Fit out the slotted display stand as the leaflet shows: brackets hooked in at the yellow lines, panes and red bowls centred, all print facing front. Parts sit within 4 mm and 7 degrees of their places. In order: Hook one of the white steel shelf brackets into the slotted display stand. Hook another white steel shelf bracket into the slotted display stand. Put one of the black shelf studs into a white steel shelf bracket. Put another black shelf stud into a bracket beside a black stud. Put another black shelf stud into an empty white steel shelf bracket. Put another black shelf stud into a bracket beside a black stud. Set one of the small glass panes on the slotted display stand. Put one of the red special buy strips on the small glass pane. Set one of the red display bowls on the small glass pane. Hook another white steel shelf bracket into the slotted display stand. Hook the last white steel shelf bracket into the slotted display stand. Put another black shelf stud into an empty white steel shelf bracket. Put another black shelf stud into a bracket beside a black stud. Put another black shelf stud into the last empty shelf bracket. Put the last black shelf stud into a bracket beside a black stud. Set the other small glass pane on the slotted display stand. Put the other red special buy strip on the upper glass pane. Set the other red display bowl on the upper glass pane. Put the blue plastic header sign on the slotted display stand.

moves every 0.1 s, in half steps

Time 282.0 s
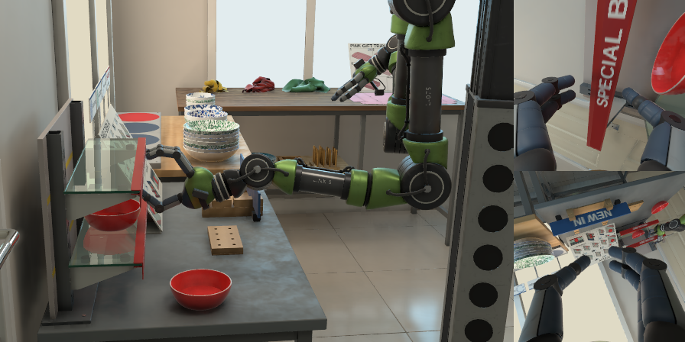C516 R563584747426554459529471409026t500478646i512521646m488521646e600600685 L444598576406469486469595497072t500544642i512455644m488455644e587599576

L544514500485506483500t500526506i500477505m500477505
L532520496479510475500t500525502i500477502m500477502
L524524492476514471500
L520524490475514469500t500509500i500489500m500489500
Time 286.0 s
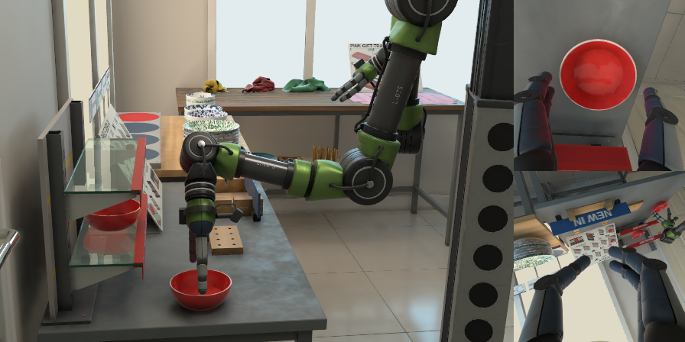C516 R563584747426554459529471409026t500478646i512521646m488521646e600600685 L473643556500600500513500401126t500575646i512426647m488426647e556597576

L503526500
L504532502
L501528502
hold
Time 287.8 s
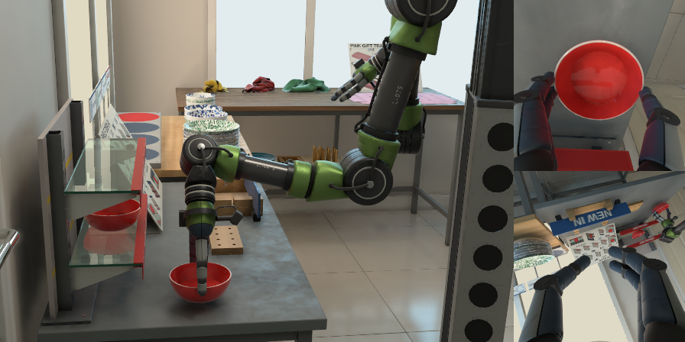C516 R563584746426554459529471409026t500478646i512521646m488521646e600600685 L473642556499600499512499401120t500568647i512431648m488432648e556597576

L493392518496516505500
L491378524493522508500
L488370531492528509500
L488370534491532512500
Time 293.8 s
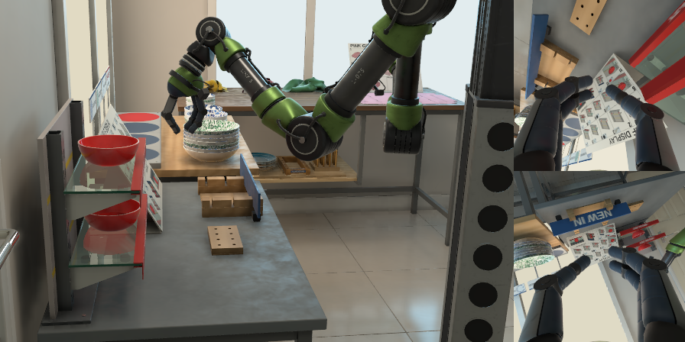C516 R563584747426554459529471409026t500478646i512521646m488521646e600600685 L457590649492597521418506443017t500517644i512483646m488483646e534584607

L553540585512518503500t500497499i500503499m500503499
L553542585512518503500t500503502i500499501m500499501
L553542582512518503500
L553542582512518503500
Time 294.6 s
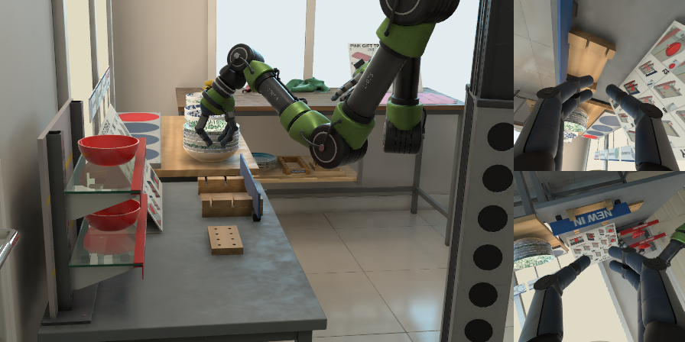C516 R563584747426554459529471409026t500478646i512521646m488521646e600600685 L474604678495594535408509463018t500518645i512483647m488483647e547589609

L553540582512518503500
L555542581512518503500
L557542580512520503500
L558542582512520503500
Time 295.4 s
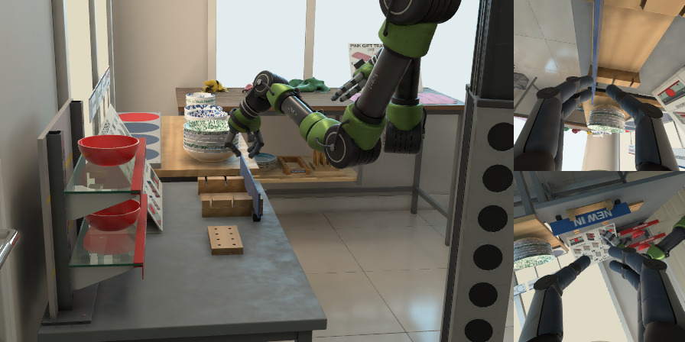C516 R563584747426554459529471409026t500478646i512521646m488521646e600600685 L493620709501588548401508487018t500518645i512483647m488483647e555590613

L525550531506508501500
L512542513
L505526504
hold
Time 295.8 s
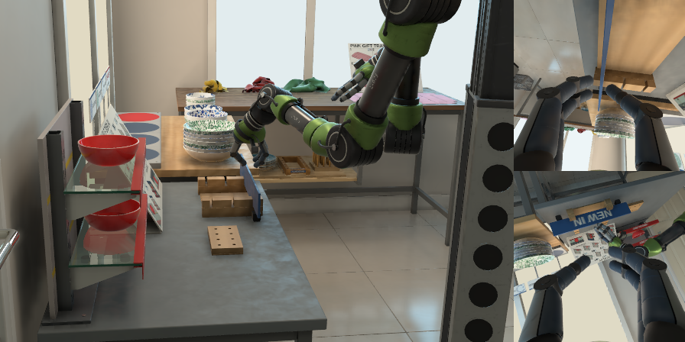C516 R563584747426554459529471409026t500478646i512521646m488521646e600600685 L497628714502586550401508491018t500518645i512483647m488483647e556590613

L502500499501500502500
L502498496
hold
L500500497
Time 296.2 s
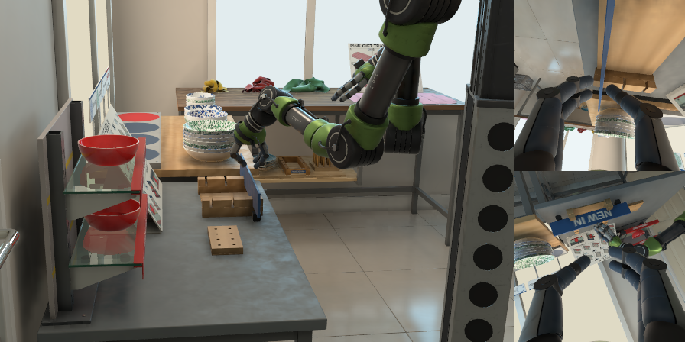C516 R563584747426554459529471409026t500478646i512521646m488521646e600600685 L497629714502586551401507491018t500518645i512483647m488483647e556590613

L499514496
L499530496
L499546496
L500552497
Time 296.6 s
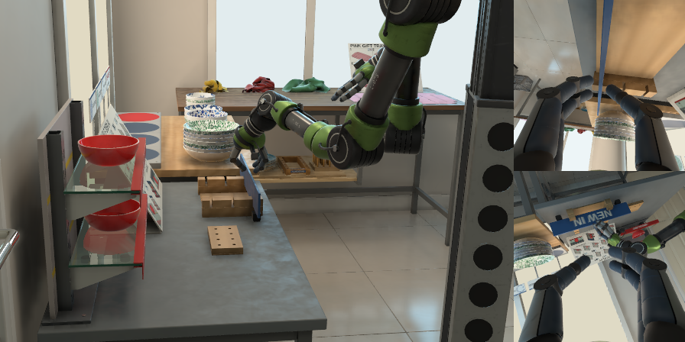C516 R563584747426554459529471409026t500478646i512521646m488521646e600600685 L496633714502586550401507491018t500518645i512483647m488483647e557590613

L500546497
L502536496
L502520496
hold
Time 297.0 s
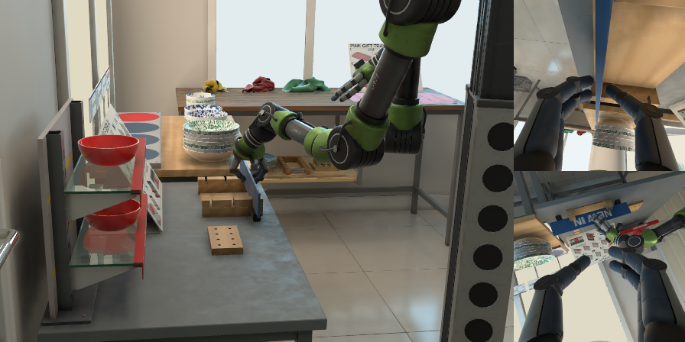C516 R563584747426554459529471409026t500478646i512521646m488521646e600600685 L496640713502586551401508491018t500518645i512483647m488483647e557591612

hold
Lt500496500i500504500m500504500
Lt500495500i500505500m500505500
Li500505500m500505500
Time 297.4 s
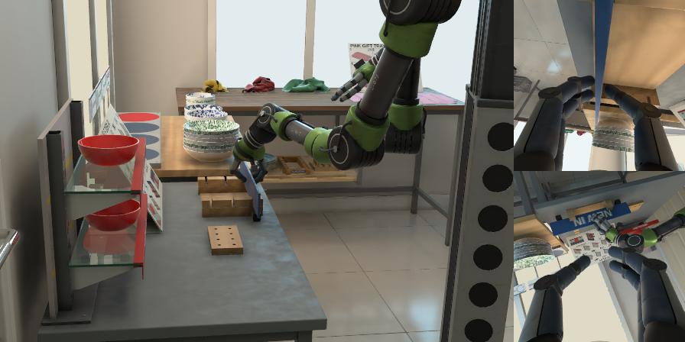C516 R563584747426554459529471409026t500478646i512521646m488521646e600600685 L496641713502586551401507491013t500515645i512486647m488486647e557591612

Lt500495500i500505500m500505500
Lt500495500i500505500m500505500
Lt500495500i500505500m500506500
Lt500501500i500506500m500506500
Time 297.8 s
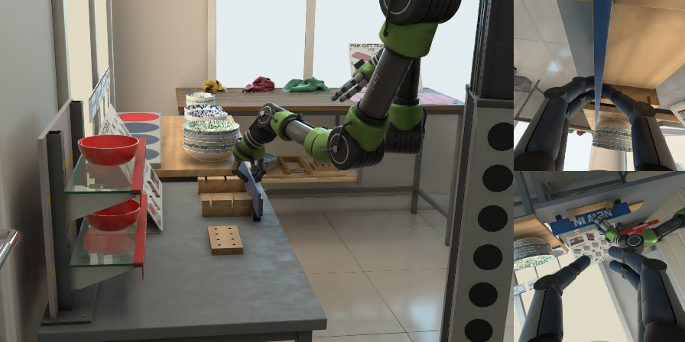C516 R563584747426554459529471409026t500478646i512521646m488521646e600600685 L496640713502586551401507491003t500511646i512491647m488491647e557591612

L502500499t500494498i500505498m500505498
Lt500483492i500512494m500512494
Lt500473485i500518490m500517490
Lt500473483i500520489m500520489
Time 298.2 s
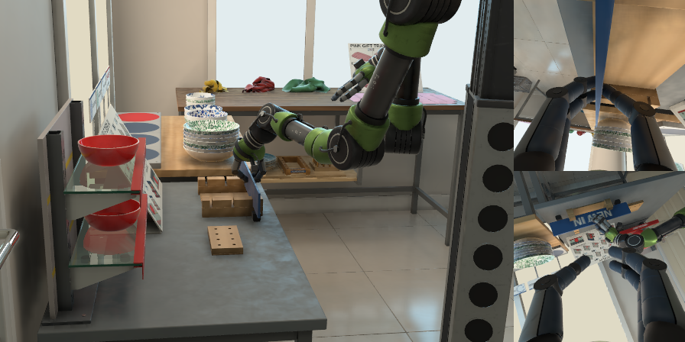C516 R563584747426554459529471409026t500478646i512521646m488521646e600600685 L496641713502586551401507491000t500510645i512492647m488492647e557591612

Lt500473484i500521489m500521489
hold
Lt500474485
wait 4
L500496497
hold
hold
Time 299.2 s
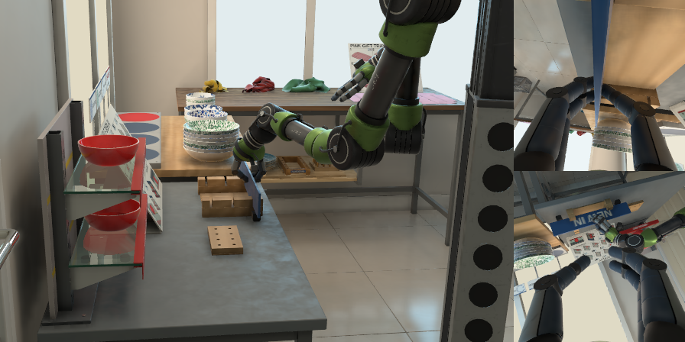C516 R563584747426554459529471409026t500478646i512521646m488521646e600600685 L496641713502586550401507491000t500509645i512492647m488492647e557591612

L500478497
L500458497
L500438497
L499430496
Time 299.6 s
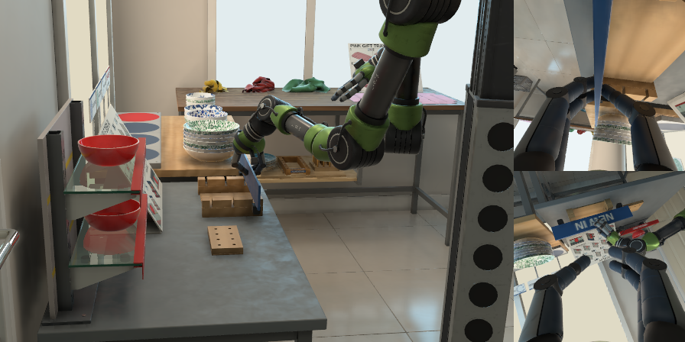C516 R563584747426554459529471409026t500478646i512521646m488521646e600600685 L496634713502586551401507491000t500509645i512492647m488492647e557591612

L491424487
L481424474
L462422451502500499500
L449424431500500497500
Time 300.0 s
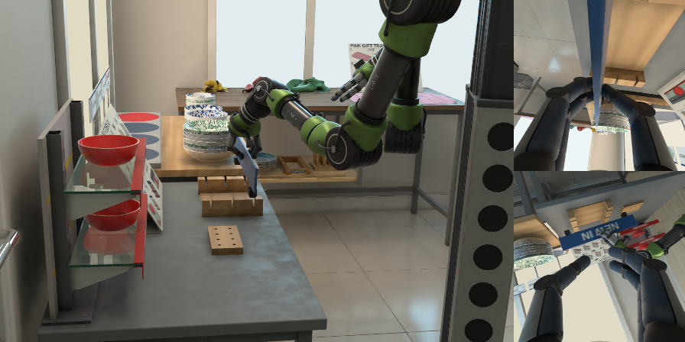C516 R563584747426554459529471409026t500478646i512521646m488521646e600600685 L492620708502586551401508491000t500509645i512492647m488492647e555590611

L439428414501502494500
L437430407
L436434403499502496500
L436434403499500496500
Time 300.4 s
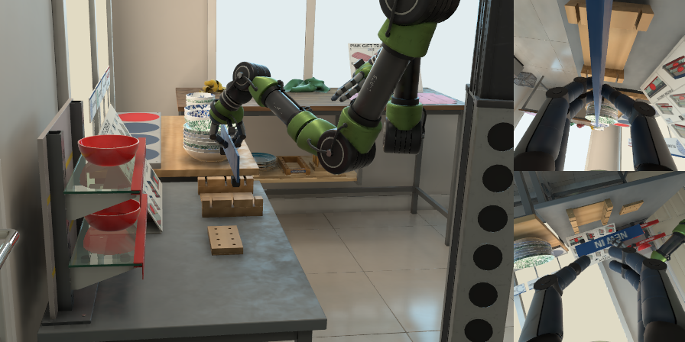C516 R563584747426554459529471409026t500478646i512521646m488521646e600600685 L481609692505586551401511492000t500509645i512492647m488492647e551591607

L438434402t500475485i500522488m500522488
L438434402500500497500
L440434402500500497500
L440434402499500496500
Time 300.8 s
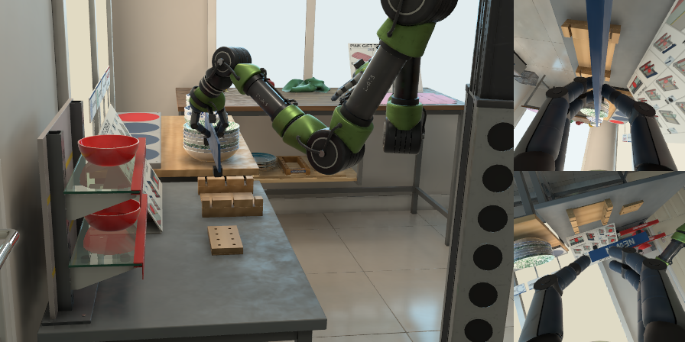C516 R563584747426554459529471409026t500478646i512521646m488521646e600600685 L469597675507586551401513491000t500509644i512492647m488492647e544590603

L439434401
L441434400
L442434398499500498500
L445432399
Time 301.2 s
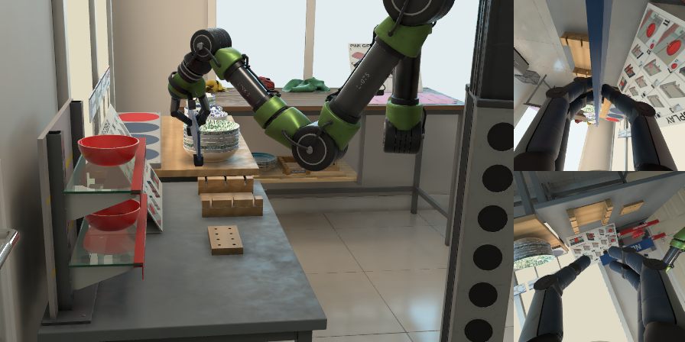C516 R563584747426554459529471409026t500478646i512521646m488521646e600600685 L459586658508586551401514491000t500509644i512492647m488492647e535587600

L445432399498498497500
L445432399
L448430399
L448430399499498498500
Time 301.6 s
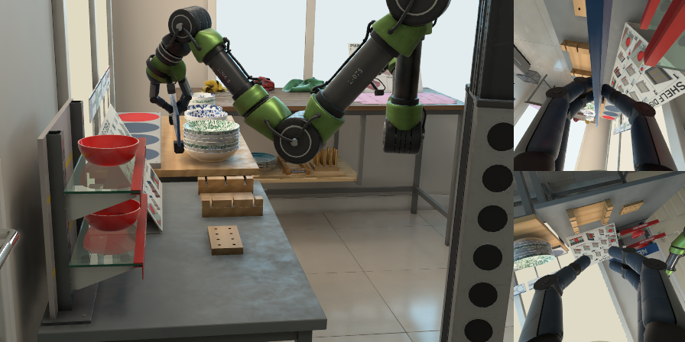C516 R563584747426554459529471409026t500478646i512521646m488521646e600600685 L449574640509586550402516490000t500509644i512492647m488492647e524581595

L448430399497498500500
L448430399497498500500
L445434399
L441436400
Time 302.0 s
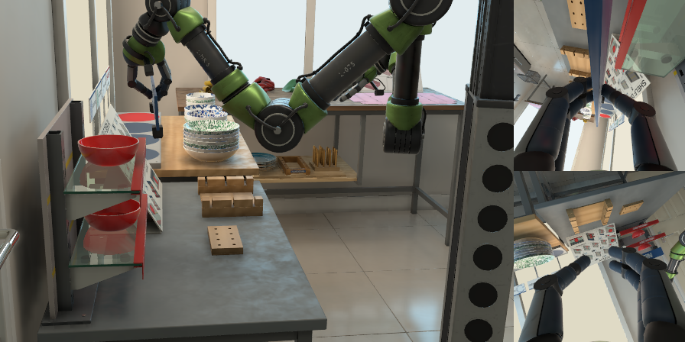C516 R563584747426554459529471409026t500478646i512521646m488521646e600600685 L439563622509587549402516489000t500509644i512492647m488492647e513574588

L433442403500500503500
L427446405
L424450407501502504500
L421450407501502504500
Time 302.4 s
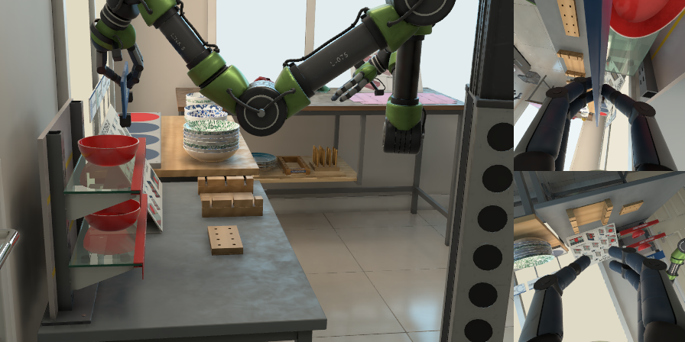C516 R563584747426554459529471409026t500478646i512521646m488521646e600600685 L426553606508587549402515490000t500509644i512492647m488492647e503563580

L421452407502504506500
L420456408502504506500
L419464411502502506500
L422472418502502506500
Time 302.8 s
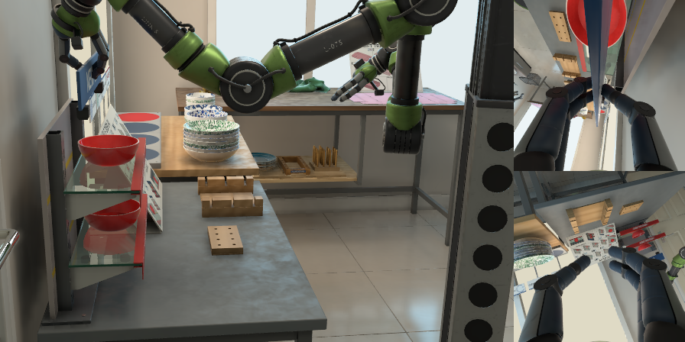C516 R563584746426554459529471409026t500478646i512521646m488521646e600600685 L411547590507586550401513493000t500509644i512492647m488492647e494550570

L436488437502500506500
L453506460
L469518481
L480522493
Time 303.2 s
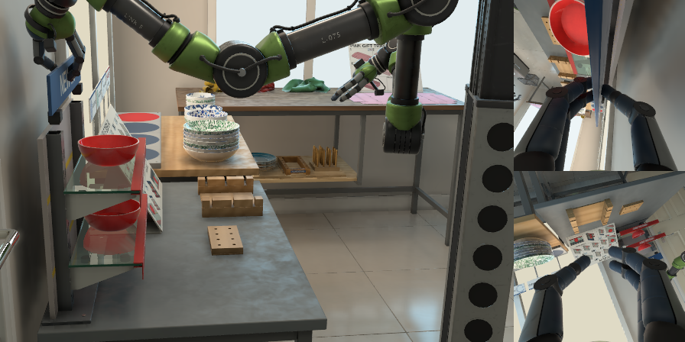C516 R563584746426554459529471409026t500478646i512521646m488521646e600600685 L403548582506586551401511493000t500509644i512492647m488492647e491542565

L489516498
hold
hold
hold
hold
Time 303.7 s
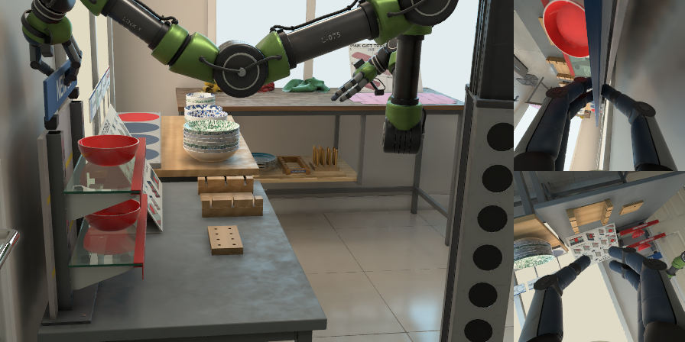C516 R563584746426554459529471409026t500478646i512521646m488521646e600600685 L401550582505586551401510493000t500509644i512492647m488492647e491542565

hold
Lt500475486
L504496502
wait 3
L506504501502502496500
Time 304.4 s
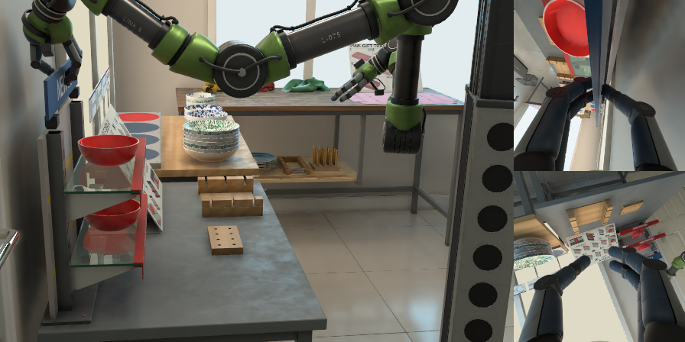C516 R563584746426554459529471409026t500478646i512521646m488521646e600600685 L402549583505586551401510493000t500509645i512492647m488492647e491542565

L506510501501502492500
L506514501
L503516500
L503520500
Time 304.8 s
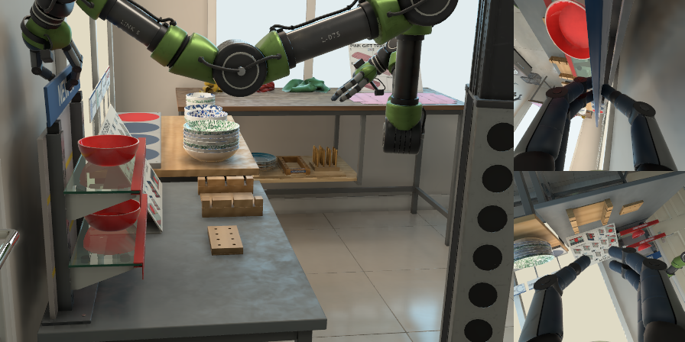C516 R563584746426554459529471409026t500478646i512521646m488521646e600600685 L402553583509585551401514494000t500509645i512492647m488492647e491541565

L503522500
L504524499
L503524498
hold
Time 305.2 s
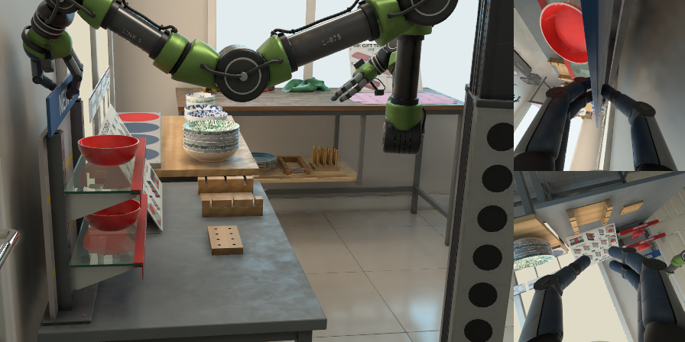C516 R563584746426554459529471409026t500478646i512521646m488521646e600600685 L402557583509585551401514494000t500509645i512492647m488492647e492544566

hold
L504500499
hold
hold
Lt500481491i500518491m500518491
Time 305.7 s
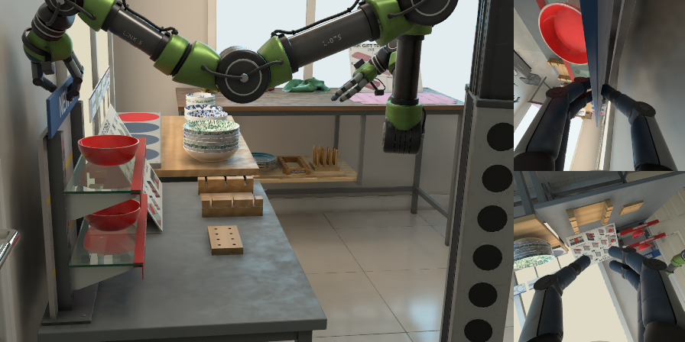C516 R563584747426554459529471409026t500478646i512521646m488521646e600600685 L402558583509586551401514494000t500509645i512493647m488492647e492544566

Lt500493497i500506497m500506497
Lt500501500i500499500m500499500
Lt500502500i500498500m500498500
Lt500503500i500497500m500497500
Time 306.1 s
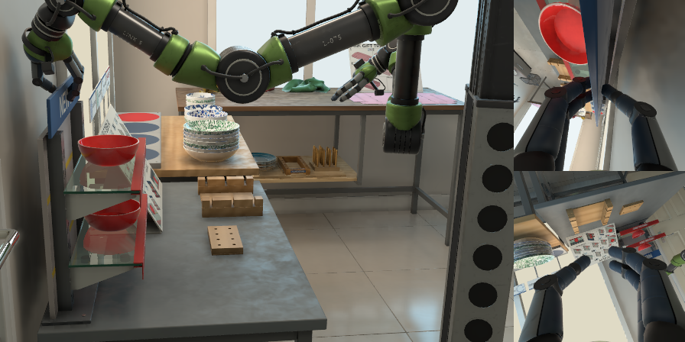C516 R563584746426554459529471409026t500478646i512521646m488521646e600600685 L402558583509586551401514494004t500511645i512490647m488490647e492544566

L502498499t500503500i500496500m500496500
Lt500508500i500492500m500492500
hold
Lt500504500
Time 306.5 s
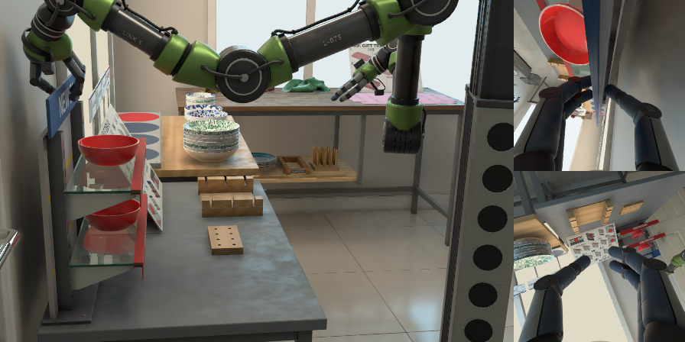C516 R563584746426554459529471409026t500478646i512521646m488521646e600600685 L402558583509585551401514494017t500518645i512484647m488484647e492544566

hold
L503494500
L503474500
L504452499t500504500i500496499m500496499
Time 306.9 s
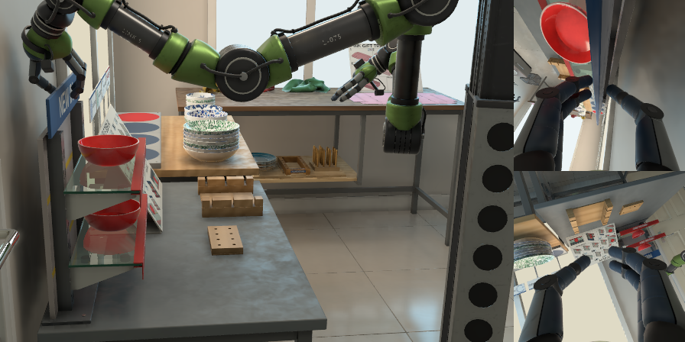C516 R563584746426554459529471409026t500478646i512521646m488521646e600600685 L402556583509585551401514494020t500519645i512482647m488482647e492544566

L507432500t500513500i500487499m500488499
L516428501500500503500t500514500i500486500m500486500
L541442505499500506500i500489500
L569462509499500508500t500505500
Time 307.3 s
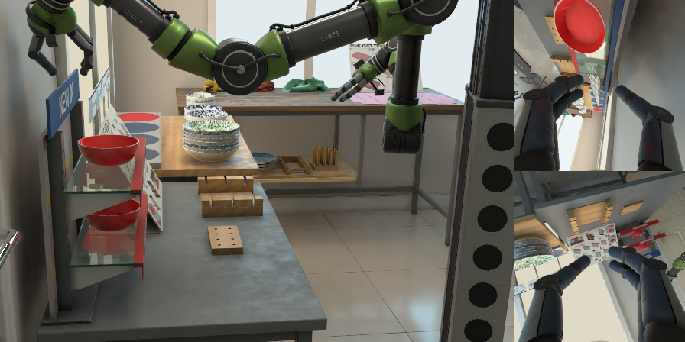C516 R563584746426554459529471409026t500478646i512521646m488521646e600600685 L406544583507586551401512493047t500533645i512469646m488469647e491540565

L599484514498500511500
L621498515498502514500
L633508516499502516500
L632510517499502516500
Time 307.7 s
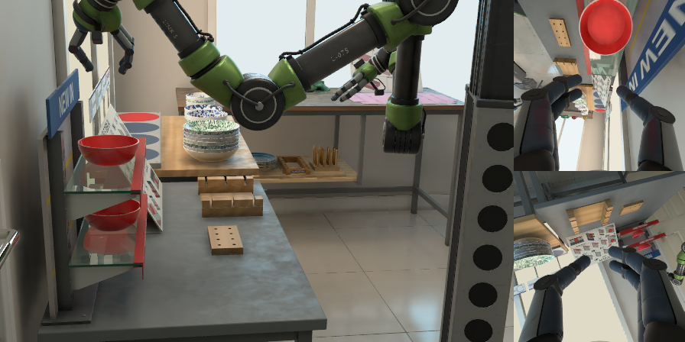C516 R563584746426554459529471409026t500478646i512521646m488521646e600600685 L426544586498587550400502493050t500534645i512467646m488467647e499557567

L612510514499500513500
L584508510499500508500
L549506506
L522504503500502500500
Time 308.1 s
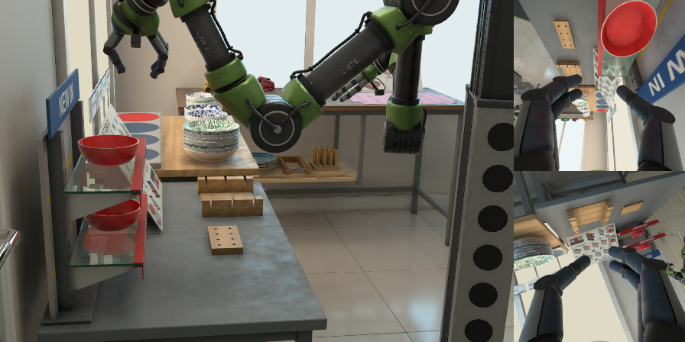C516 R563584746426554459529471409026t500478646i512521646m488521646e600600685 L439545588493587549400496493050t500534645i512467646m488467647e508569568

hold
hold
hold
hold
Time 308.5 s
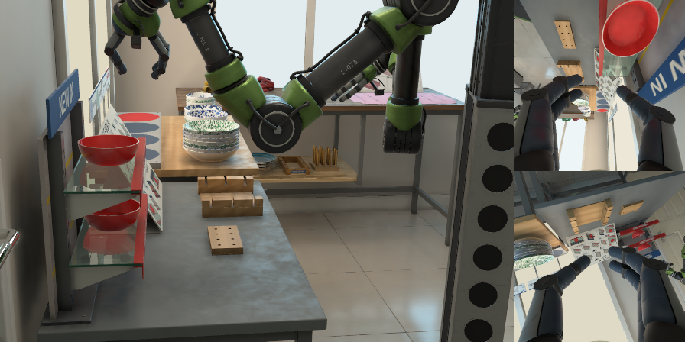C516 R563584746426554459529471409026t500478646i512521646m488521646e600600685 L439546588494587549400497493050t500534645i512467646m488467647e508569568

hold
hold
hold
hold
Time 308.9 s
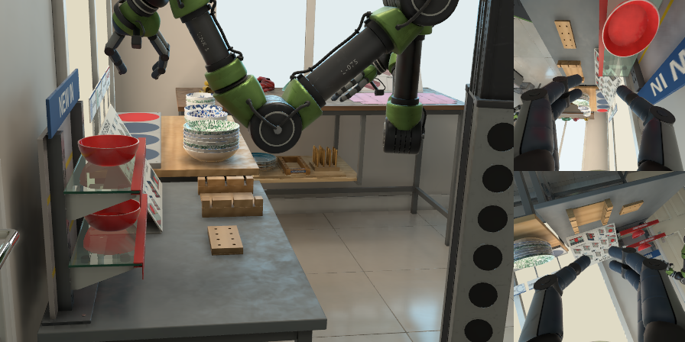C516 R563584746426554459529471409026t500478646i512521646m488521646e600600685 L439546588494587549400497493050t500534645i512467646m488467647e508569568

hold
hold
hold
hold
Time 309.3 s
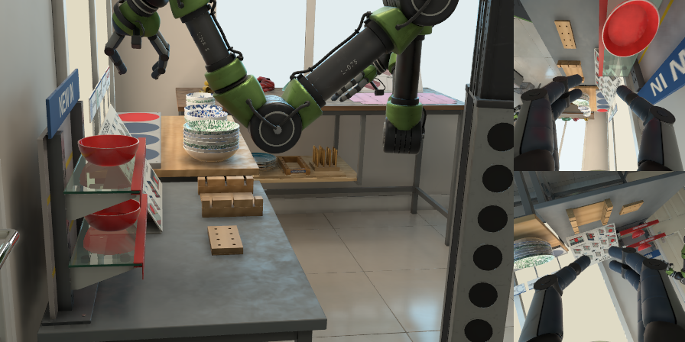C516 R563584746426554459529471409026t500478646i512521646m488521646e600600685 L439546588494587549400497493050t500534645i512467646m488467647e508569568

done
